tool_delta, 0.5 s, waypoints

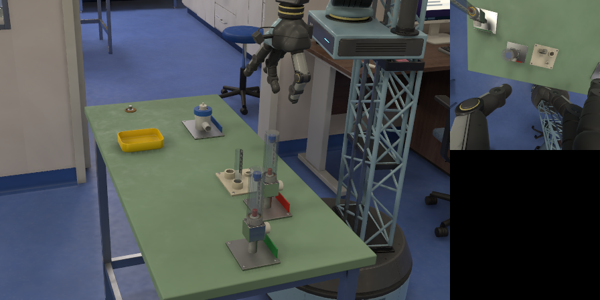R 161 494 1407, -1 100 -1, -49 1 87, 51, tips 0 -39 176, 30 123 158, 0 36 178, -30 124 157. Camera 791, 1 43 90, 100 -3 0

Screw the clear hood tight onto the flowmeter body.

R492506497499499500501t500500500i500502499m500501500r500500500
